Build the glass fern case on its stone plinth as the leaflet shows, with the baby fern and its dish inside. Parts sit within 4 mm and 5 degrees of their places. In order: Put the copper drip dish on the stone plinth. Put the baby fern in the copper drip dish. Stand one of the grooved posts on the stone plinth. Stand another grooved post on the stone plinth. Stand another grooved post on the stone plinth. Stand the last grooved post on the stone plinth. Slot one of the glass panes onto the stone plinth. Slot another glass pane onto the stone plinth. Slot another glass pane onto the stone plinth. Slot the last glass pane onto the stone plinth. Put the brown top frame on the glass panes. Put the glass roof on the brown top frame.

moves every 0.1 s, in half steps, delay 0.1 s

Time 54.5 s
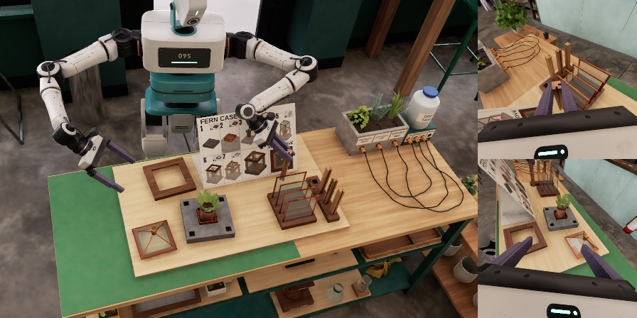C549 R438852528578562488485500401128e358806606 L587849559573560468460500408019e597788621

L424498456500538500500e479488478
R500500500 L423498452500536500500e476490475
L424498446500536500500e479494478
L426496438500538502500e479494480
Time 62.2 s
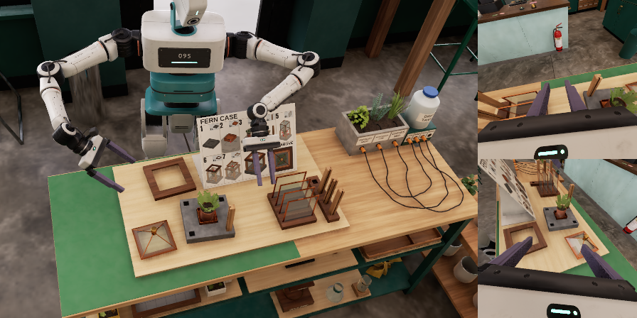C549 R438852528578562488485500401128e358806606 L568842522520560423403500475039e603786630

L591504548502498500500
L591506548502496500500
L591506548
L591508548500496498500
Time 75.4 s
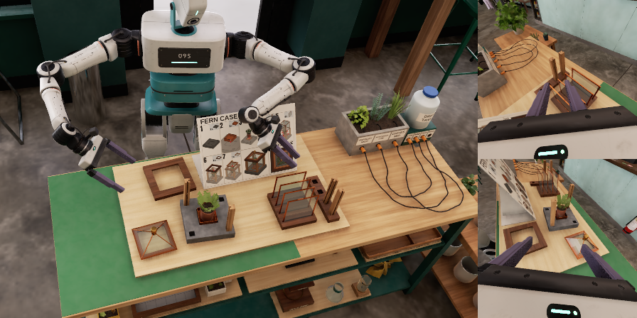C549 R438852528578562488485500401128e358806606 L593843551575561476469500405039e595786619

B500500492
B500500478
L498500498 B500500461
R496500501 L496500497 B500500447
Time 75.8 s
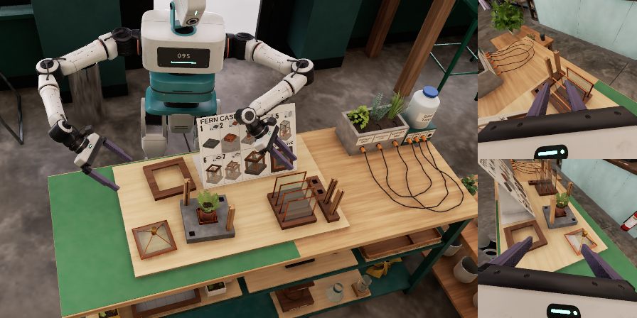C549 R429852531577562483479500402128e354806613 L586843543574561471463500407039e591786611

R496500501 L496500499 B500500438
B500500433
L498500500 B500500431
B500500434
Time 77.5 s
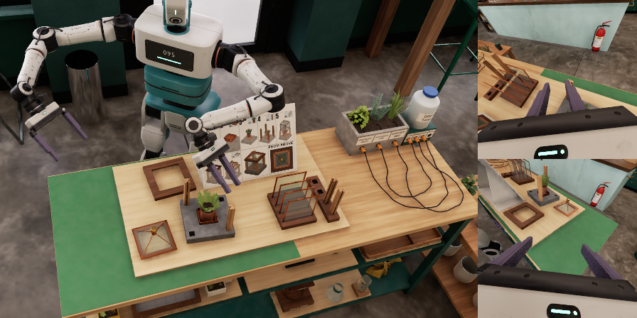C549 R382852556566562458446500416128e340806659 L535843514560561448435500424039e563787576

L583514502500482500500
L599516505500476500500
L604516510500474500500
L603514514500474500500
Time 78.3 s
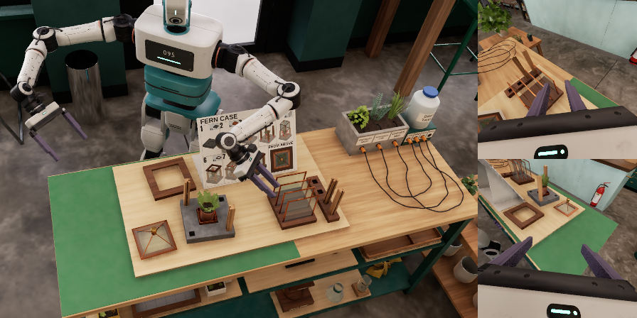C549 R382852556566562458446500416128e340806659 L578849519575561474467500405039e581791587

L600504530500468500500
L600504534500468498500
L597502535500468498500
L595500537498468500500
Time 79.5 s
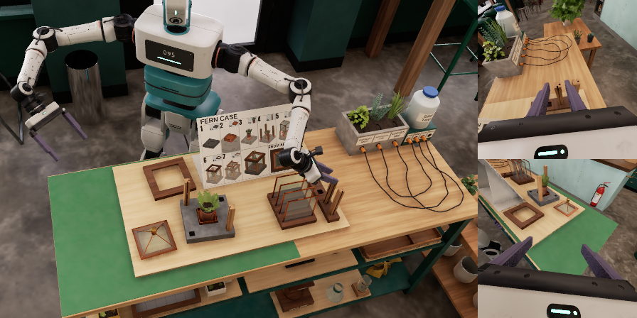C549 R382852556566562458446500416128e340806659 L631849541576560524530500405039e592796598

L504500501
hold
hold
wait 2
L508516501
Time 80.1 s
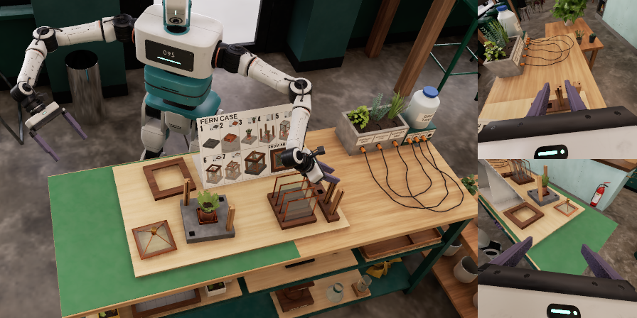C549 R382852556566562458446500416128e340806659 L631849541576561524530500405039e592796598

L515534505e500502500
L519542507
L517540505
L517538505
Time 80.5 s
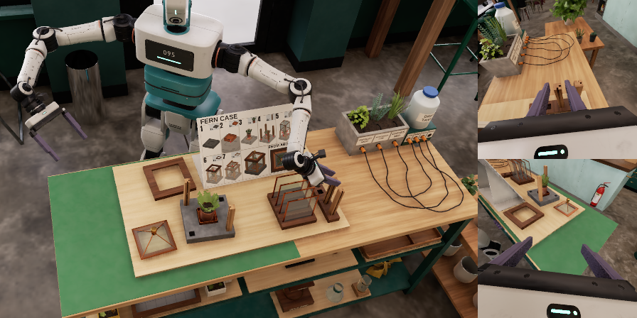C549 R382852556566562458446500416128e340806659 L634856542576560524530500405039e592797598

L515532505
L508518503
hold
L500500500
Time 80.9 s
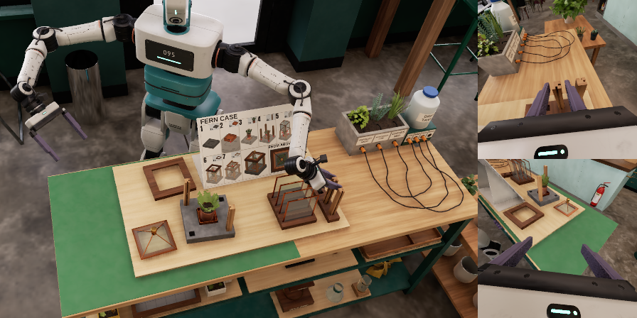C549 R382852556566562458446500416128e340806659 L637861543576561524530500405039e592798598

L500500500500500500461
hold
hold
hold
hold
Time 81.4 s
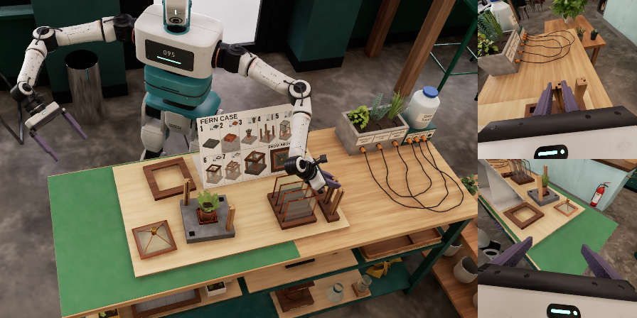C549 R382852556566562458446500416128e340806659 L637861543576561524530500405019e592798598

hold
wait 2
L500458500
L498412498
L494384497500504500500
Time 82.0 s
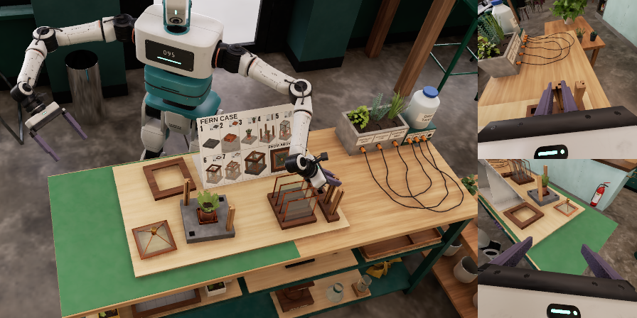C549 R382852556566562458446500416128e340806659 L637852543576561524530500405019e593797600

L489372494500508498500
L476370488500516498500
L461376479500528498500e506474513
L446398470500540498500e509476520
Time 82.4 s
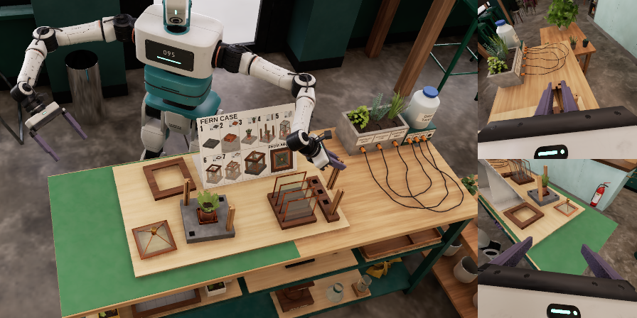C549 R382852556566562458446500416128e340806659 L631825540578561514517500402019e595792604

L431424464500550498500e509484518
L423456462502554498500
L422480460502554500500
L422494460500554502500
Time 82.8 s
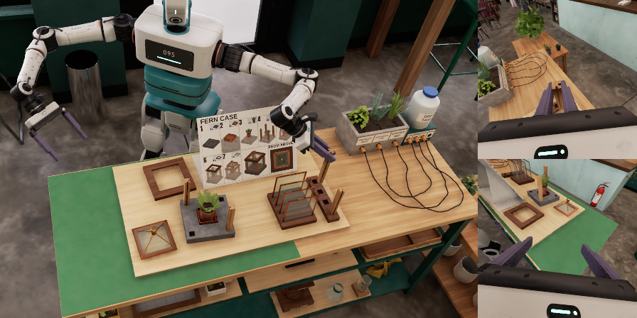C549 R382852556566562458446500416128e340806659 L616814532578560483478500402019e597791608

L420498460500556502500
L417498461500556500500
L415498461500554500500
L415500463500554500500
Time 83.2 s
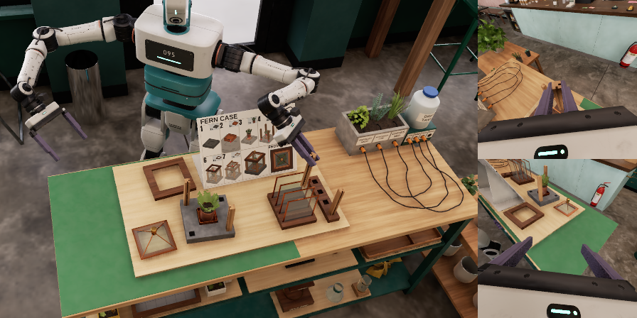C549 R382852556566562458446500416128e340806659 L598813523564560453441500419019e599793611

L415498463502556500500
L415498465502556502500
L412496466500556502500
L411498466498556500500
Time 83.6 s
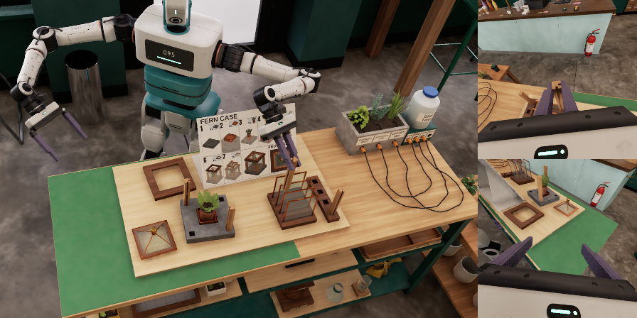C549 R382852556566562458446500416128e340806659 L579813515539561431413500451019e601796614

L412498468500556500500
L412498470500556502500
L412496470500556502500
L409498472500556500500
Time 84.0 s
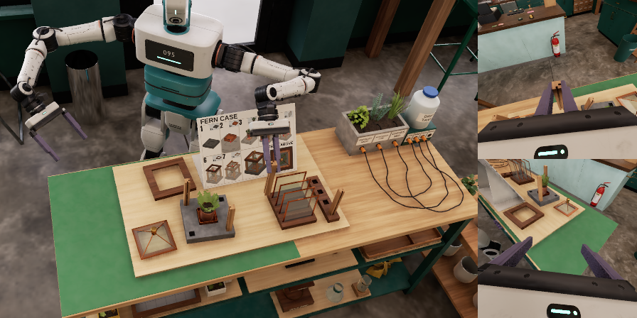C549 R382852556566562458446500416128e340806659 L560812508508561421400500491019e601796615

L409498472500556500500
L411498474500556500500
L413498477500554500500e487480480
L410496478500554500500e484474473
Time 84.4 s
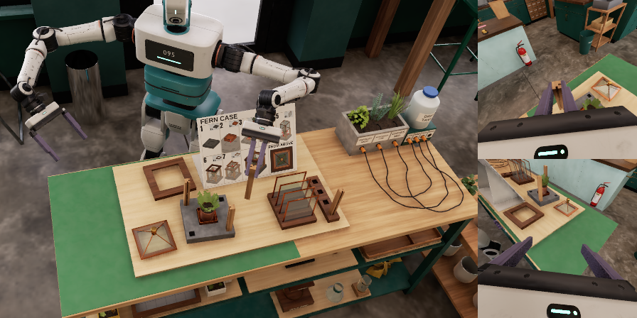C549 R382852556566562458446500416128e340806659 L540812503475561425405500532019e599793611

L412496479500556500500e478468466
L414498481500556500500
L414496481500556500500
L414500483500556500500
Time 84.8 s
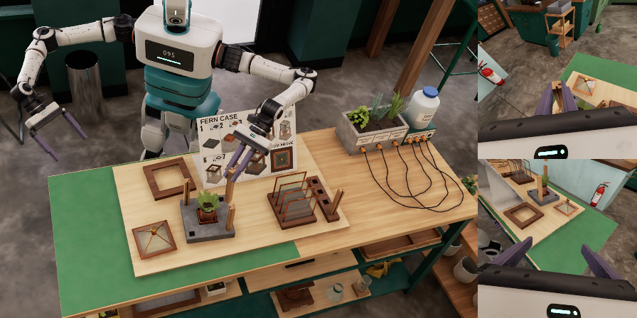C549 R382852556566562458446500416128e340806659 L521811498447561442426500567019e593786601

L414504483498556502500
L413524485498556502500
L417550485500554500500
L431584488500544500500
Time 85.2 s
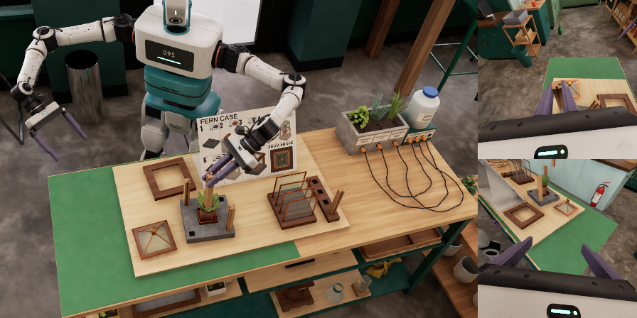C549 R382852556566562458446500416128e340806659 L503817494427561469460499592019e578786585

L449612491498534502500
L470626495498522502500
L484624497498512500500
L494602499e486538487
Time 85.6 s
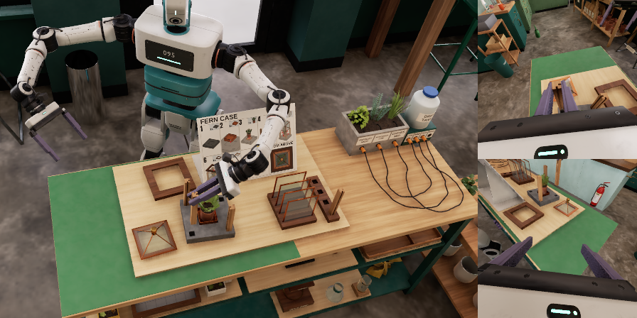C549 R382852556566562458446500416128e340806659 L494842493422560482478500598019e568798577

L500574500500502500500
L502542500
L500520500
hold
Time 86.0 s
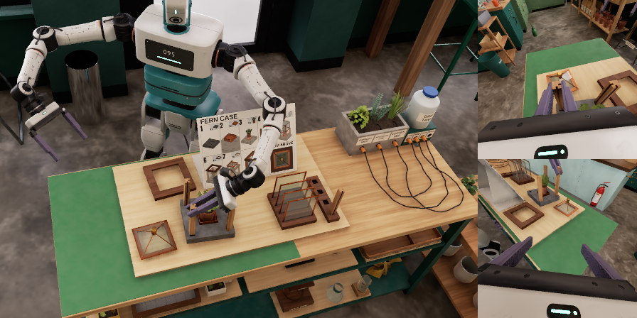C549 R382852556566562458446500416128e340806659 L494853493422560483479500598019e566802576

hold
hold
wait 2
L502500498
L502502498
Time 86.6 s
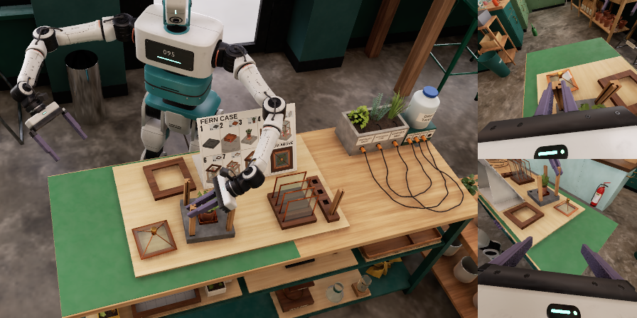C549 R382852556566562458446500416128e340806659 L495853493422560483479500598019e566802576

L502504498
L500504500
L500506500
L500508500
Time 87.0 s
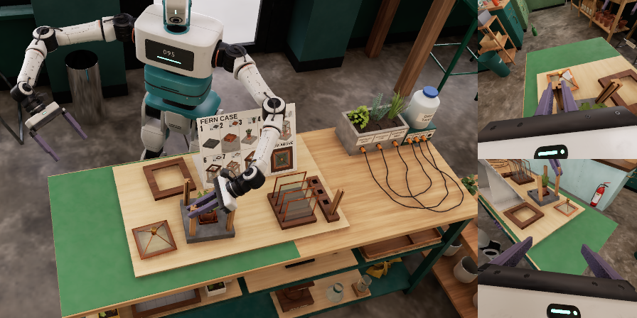C549 R382852556566562458446500416128e340806659 L495854493422560483479500598019e566802576

L500508500
L500510500
L500512500
L500512500
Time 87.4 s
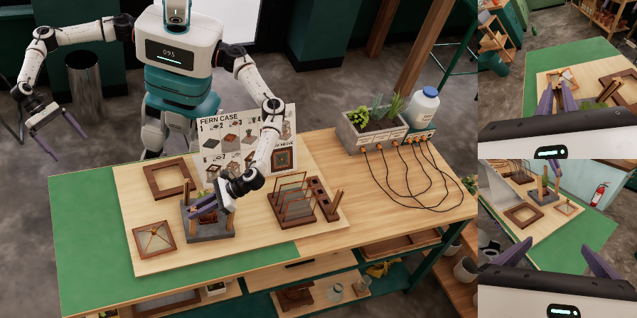C549 R382852556566562458446500416128e340806659 L495857493422560483479500598019e566804576

L500510500
L500510500
L500512500
L500512500
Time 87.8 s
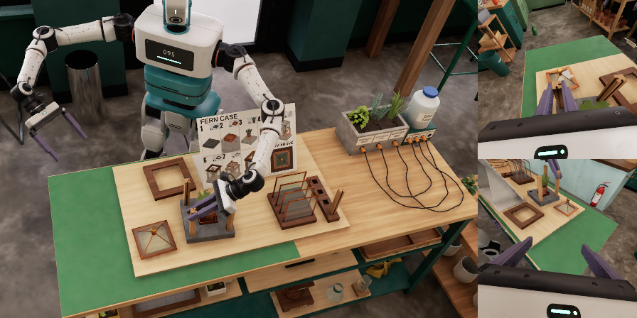C549 R382852556566562458446500416128e340806659 L495859493422560483479500598019e565805576

L500510500
L500508500
L500506500
L500504500
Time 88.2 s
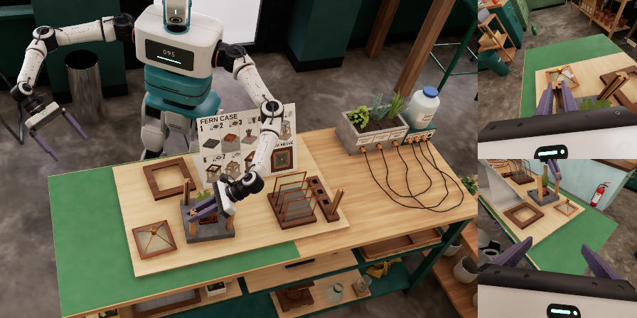C549 R382852556566562458446500416128e340806659 L495861493422560483479500598019e565806576

hold
hold
L500504500500500500517
hold
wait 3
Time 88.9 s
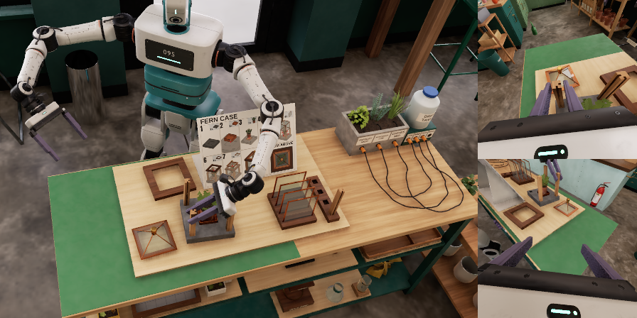C549 R382852556566562458446500416128e340806659 L495861493422560483479500598036e565806576

hold
hold
hold
L514472502
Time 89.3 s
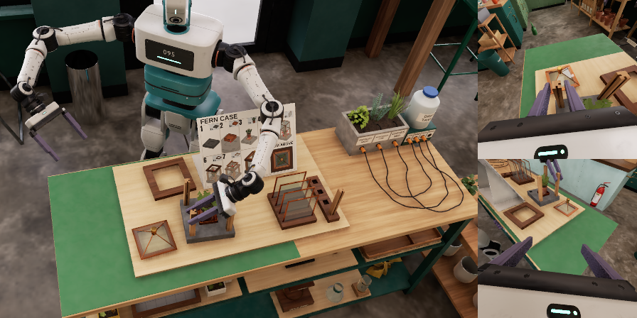C549 R382852556566562458446500416128e340806659 L495861493422560483479500598036e565806576

L529442507500498500503
L549424513500494500500
L564428517500488498500
L582448520500478500500
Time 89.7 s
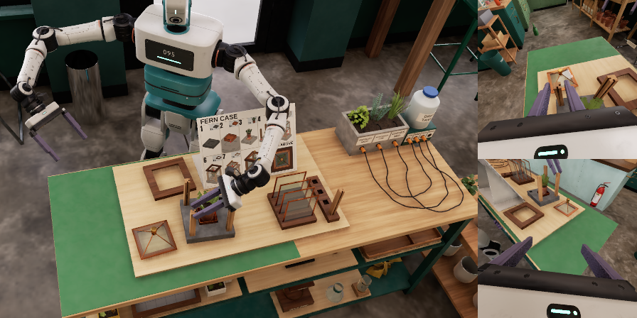C549 R382852556566562458446500416128e340806659 L502849495423560480475500597039e575799582

L593472526500468500500
L600484532500464500500
L600484532500464500500
L598486531502464500500
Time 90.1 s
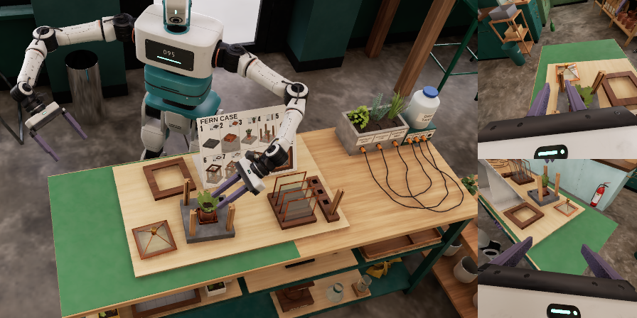C549 R382852556566562458446500416128e340806659 L523843501430561462453501588039e593797600

L598488529502464500500
L600488530500462500500
L602486532500462498500e535520587
L602486532502464498500e524524581
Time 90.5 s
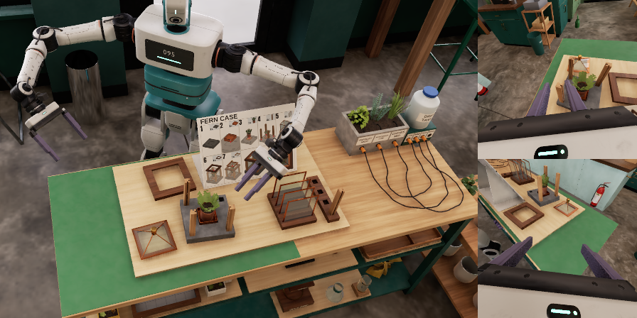C549 R382852556566562458446500416128e340806659 L545840507444561444430500571039e603800620

L602488532502464500500e519522576
L602488532502464500500e514520571
L604488534502462500500e510518571
L604488534500462500500e505516564
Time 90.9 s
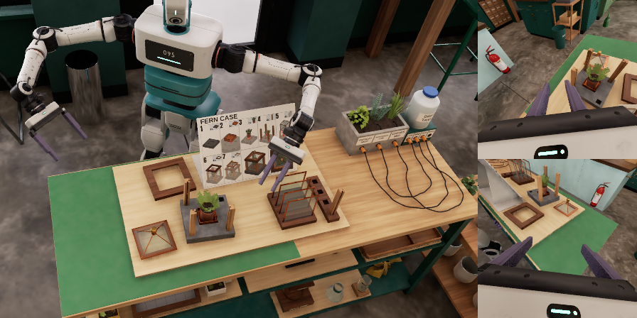C549 R382852556566562458446500416128e340806659 L567837515461562431413500549039e606805636

L604488534500462498500
L604486534502464498500
L603488536502464500500
L604488534500462500500e496508544
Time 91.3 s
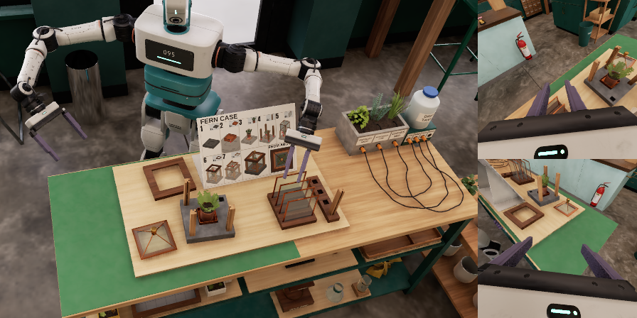C549 R382852556566562458446500416128e340806659 L590834523482562424403500523039e607806649

L603488536500462500500
L603488536502462500500
L606494535502462498500
L607508529500462498500e497502518
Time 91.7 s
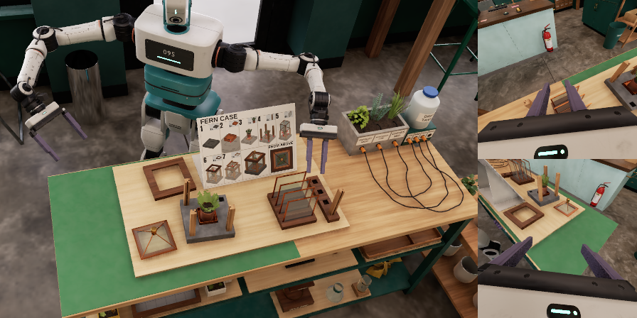C549 R382852556566562458446500416128e340806659 L613832531504563422400500494039e606806657

L602528518500466500500
L585554501500472500500
L563570487502480498500
L536564480500490498500
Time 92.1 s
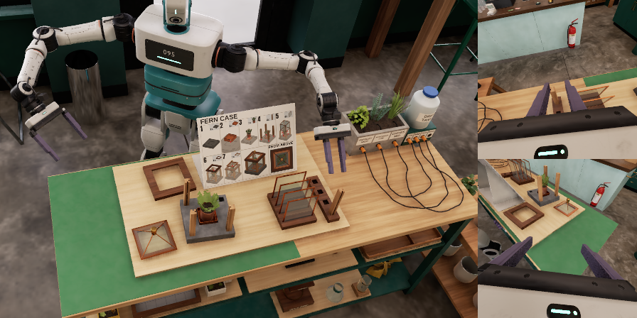C549 R382852556566562458446500416128e340806659 L633840533522563426404500471039e606806656

L517550483500496500500
L506528489e500510488
L501512494e501506494
L499504496e501502496
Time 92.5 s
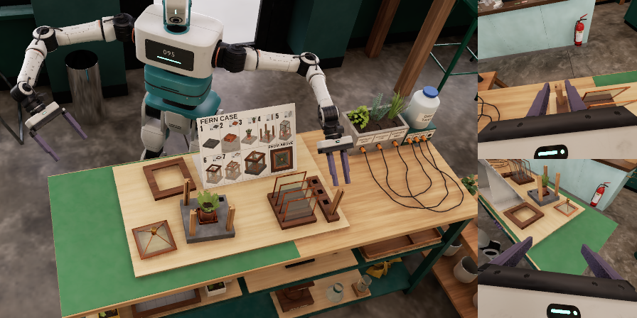C549 R382852556566562458446500416128e340806659 L637849530525563426405500468039e606807654

Le500500500
hold
hold
hold
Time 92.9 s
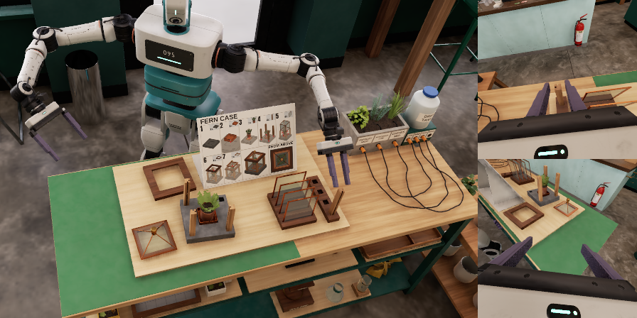C549 R382852556566562458446500416128e340806659 L636849530525563426405500468039e606807653

L503516494
L506534487
L507544483
L505544483
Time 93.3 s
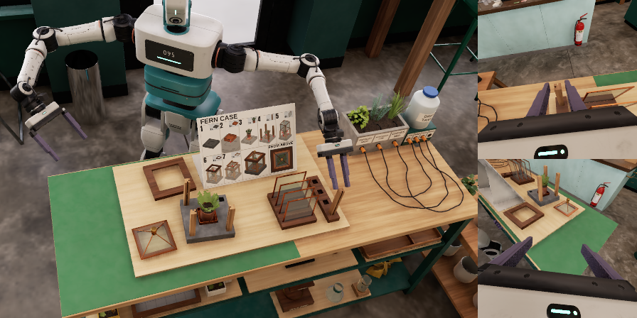C549 R382852556566562458446500416128e340806659 L637854528524563426405500468039e606807651

L505538485
L504530487
L503518492
L502506498
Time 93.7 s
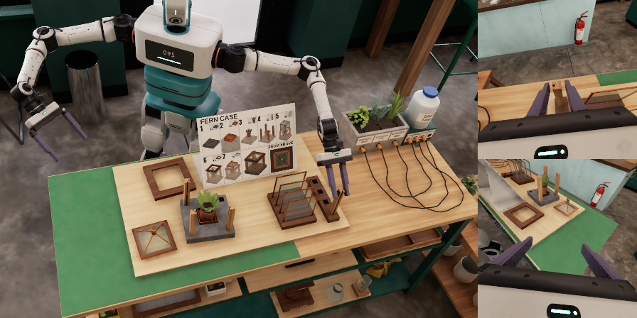C549 R382852556566562458446500416128e340806659 L638862525524563426405500468039e607806647

L500500500500502500500
L498500500500502500461
hold
L500500500
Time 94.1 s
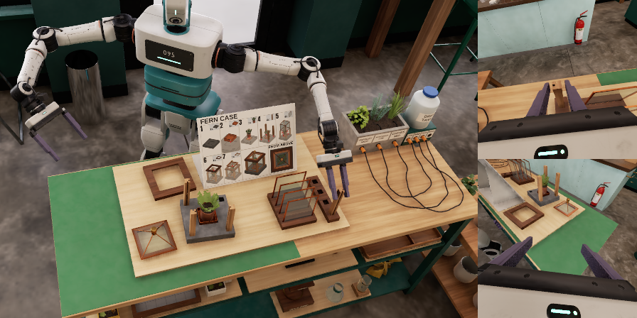C549 R382852556566562458446500416128e340806659 L638862525524563426405500469039e607806647

hold
hold
hold
hold
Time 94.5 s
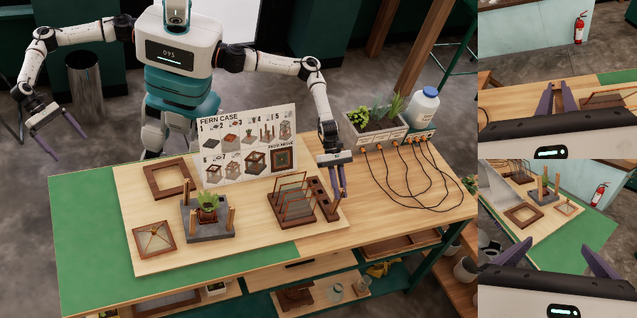C549 R382852556566562458446500416128e340806659 L638862525524563426405500469019e607806647

hold
L500470500e499506506
L498438498e499506508
L489420484500506500500
L478424466500514500500
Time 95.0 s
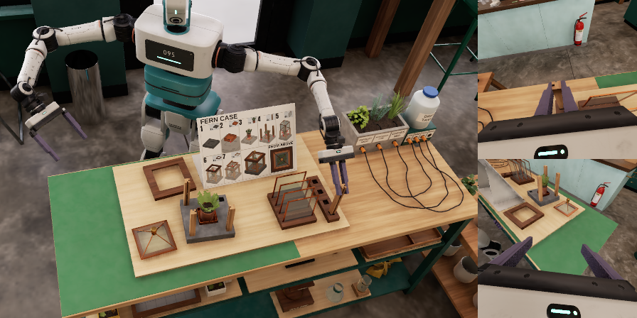C549 R382852556566562458446500416128e340806659 L637851524523563426404500471019e607807647

L460462438500524500500
L447504422500532500500
L439524418498536500500
L436526428498538500500
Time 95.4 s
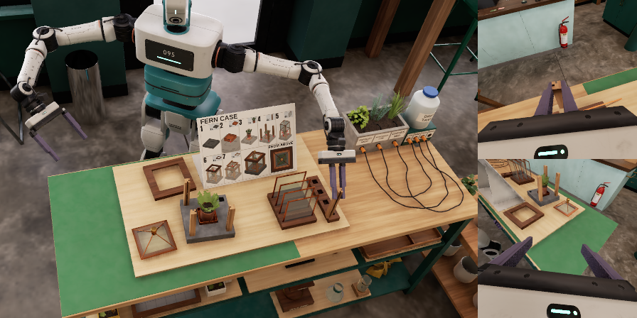C549 R382852556566562458446500416128e340806659 L627849508505563423400499493019e606804634

L432522437500538500500
L428520447500536500500
L424518456500536498500
L423514464500536498500
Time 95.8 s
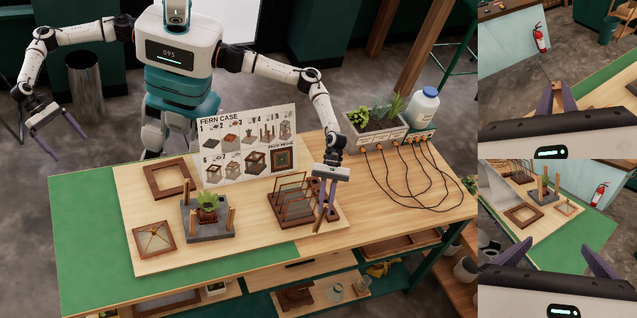C549 R382852556566562458446500416128e340806659 L611853496484563424402500520019e603801619

L421510474500538500500
L418508484498538500500
L414504493498536500500
L410502503500536500500
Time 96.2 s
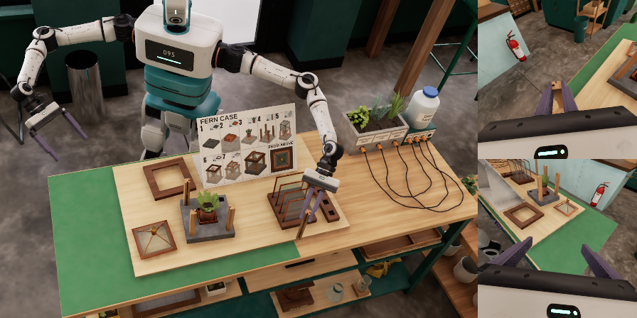C549 R382852556566562458446500416128e340806659 L594855492464563431411501546019e599799610

L408498514502538502500
L405496522500538502500
L403492532500538500500
L401490542500536500500
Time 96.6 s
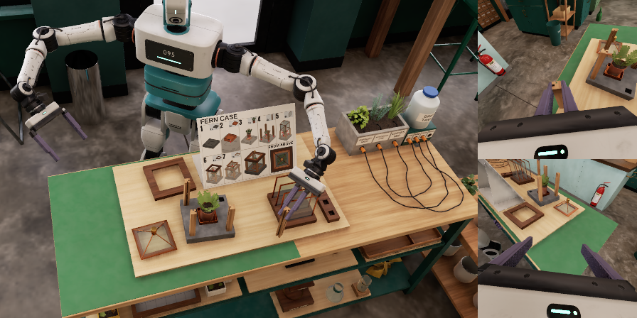C549 R382852556566562458446500416128e340806659 L573854496446563444428500569019e598799607

L402484550500536500500
L403484556500534500500
L408482561502532500500
L411480566502530502500
